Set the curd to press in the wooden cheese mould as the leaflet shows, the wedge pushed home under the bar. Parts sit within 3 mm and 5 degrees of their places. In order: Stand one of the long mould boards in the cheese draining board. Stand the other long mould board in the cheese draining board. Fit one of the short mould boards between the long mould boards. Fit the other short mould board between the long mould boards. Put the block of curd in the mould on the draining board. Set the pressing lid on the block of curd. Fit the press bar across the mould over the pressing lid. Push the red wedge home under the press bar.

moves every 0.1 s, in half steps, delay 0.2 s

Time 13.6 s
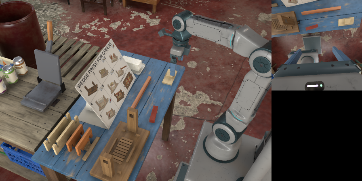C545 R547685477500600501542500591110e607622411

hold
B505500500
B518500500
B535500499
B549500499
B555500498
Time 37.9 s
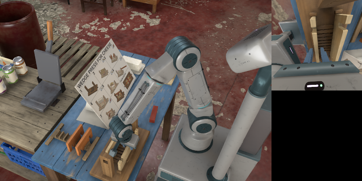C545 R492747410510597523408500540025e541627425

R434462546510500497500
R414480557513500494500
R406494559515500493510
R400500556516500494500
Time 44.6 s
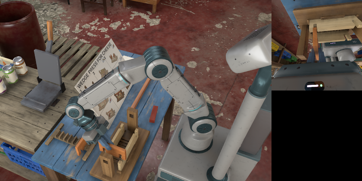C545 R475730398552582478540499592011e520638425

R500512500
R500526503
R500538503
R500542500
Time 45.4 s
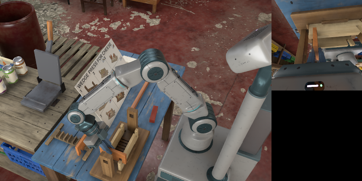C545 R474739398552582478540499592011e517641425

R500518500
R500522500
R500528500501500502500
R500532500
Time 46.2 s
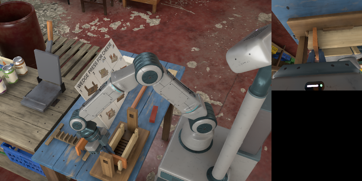C545 R474749398552583478540499592011e512645425

R500500500
hold
hold
R500500500500500500515
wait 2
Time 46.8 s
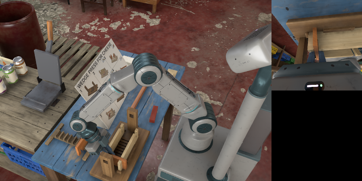C545 R475750398552583478540499592012e511645425

hold
R500490500
R500474500
R500454503500494500500
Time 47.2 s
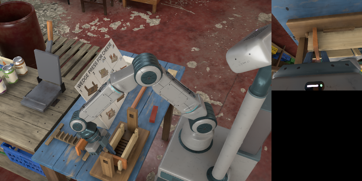C545 R475750398552583478540499592026e511645425

R500440506500486500500
R495444512500474500500
R489464525500466500500
R483484538500462500500
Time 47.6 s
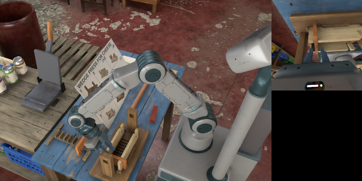C545 R474741398553583481534499594026e514642425

R481498545502462499500
R481502545502462499500
R478504545500460500500
R475504545500460500510
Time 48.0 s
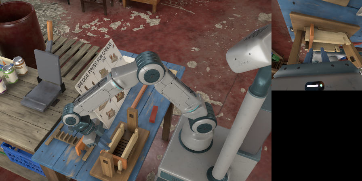C545 R471738406556583496509499600026e513643425

R475504542500460500500
R473504536500462500500
R470504533500462500500
R469504529500462500500
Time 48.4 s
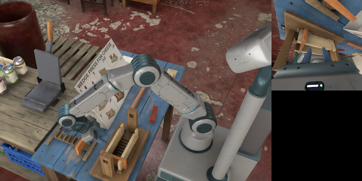C545 R466739414555583511481499598036e510646425

R465504524500460500500
R464504520500460500500
R462504517501460502500
R459502511501462502500
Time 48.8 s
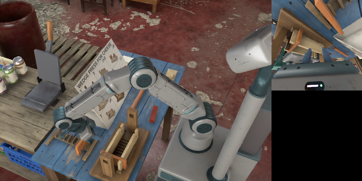C545 R459739420550582527453499588036e506650424

R458502507500462500500
R454504505500462500500
R453504503500460500500
R453504500501460502500
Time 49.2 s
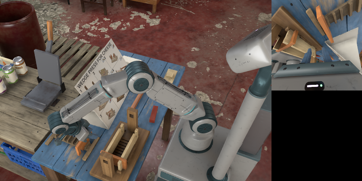C545 R451740422542582538434499575036e504653423

R453504500501460502500
R459506501500464500500
R467512502500468500500
R477516501500476500500
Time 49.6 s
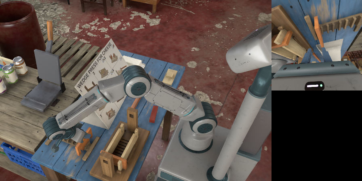C545 R442741422530582549416499554036e501656420

R487520500501484502500
R496516501500492500500
R500508500500496500500
R500502500
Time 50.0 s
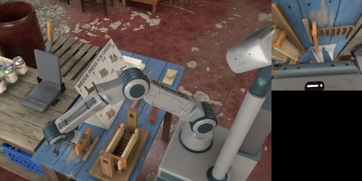C545 R438744422522582553408499540036e500658419

R500500500
hold
R501502502
R501514502
R501528502
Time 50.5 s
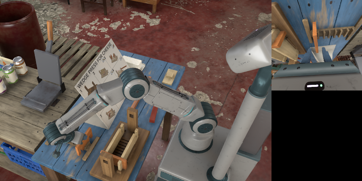C545 R438745422522582553408499539036e500658419

R501536502
R501536502
R500528500
R500520500
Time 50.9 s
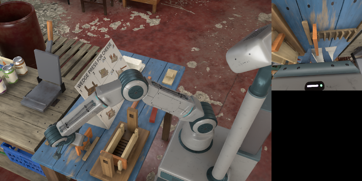C545 R438749422522582553408499540036e498659419

hold
hold
hold
R500500500500500500464
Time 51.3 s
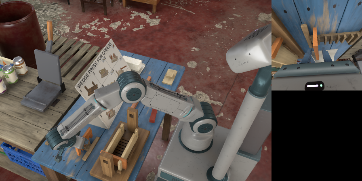C545 R438754422522582553408499539036e497661419

hold
hold
hold
hold
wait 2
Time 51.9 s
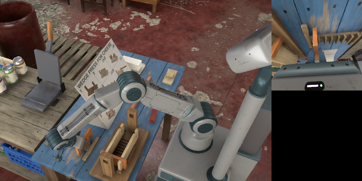C545 R438754422522582553408499539011e497661419

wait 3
R500482500
R500462500500502500500
R502438499500510500500
R504426499500522500500
R511420501500532500500
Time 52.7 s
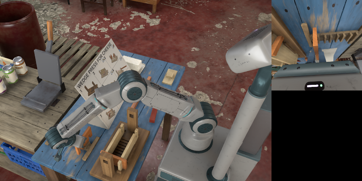C545 R438750422522582553408499540011e498660419

R518422503500536500500
R529438507500538500500
R538454507500540500500
R549474511500540497500
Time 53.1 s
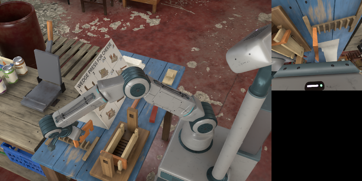C545 R440735422531582548417499556011e501656420

R554482512500538497500
R557488512502538499500
R557490512500540500500
R557492512500540500500
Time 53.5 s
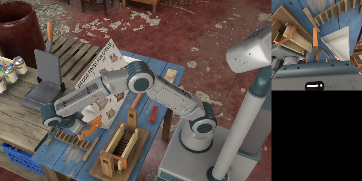C545 R449729424543582537436499576011e505651423

R556492513500538500500
R556490513500538500500
R556490513499538498500
R556490513499540498500
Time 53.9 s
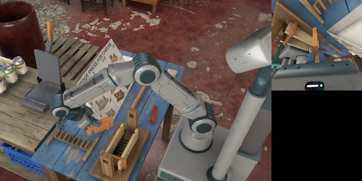C545 R461727427552582523461498592011e513644428

R554490512500540500500
R554490512500538500500
R553492510500538500500
R553492513500538500500
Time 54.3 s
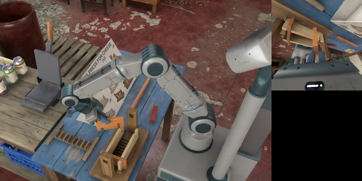C545 R472725429556582508488499599011e521638431

R552492511500538500500
R552494511500538500500
R547500510500538500500
R535514507499534498500
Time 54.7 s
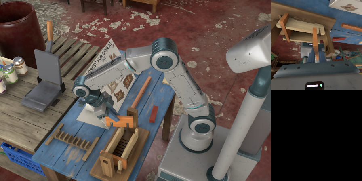C545 R482723432556583495511499599011e528634433

R520528504499528498500
R507534502500520500500
R502526499500512500500
R502514499500506500500
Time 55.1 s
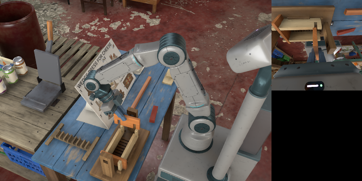C545 R489726433554582481534499594011e533631435

hold
hold
hold
R500512500
